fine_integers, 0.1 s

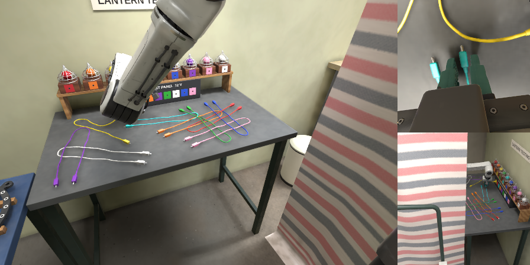R 826 159 849, 6 37 -93, 99 -15 0, 22. Base. Camera -33 187 1309, 76 -33 -56, -39 -92 1
82592,15926,84889,-21697,-18601,-4224,2168,0,0,0

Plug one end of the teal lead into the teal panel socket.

82611,15938,83952,-21669,-18697,-4173,2168,23,1,-1
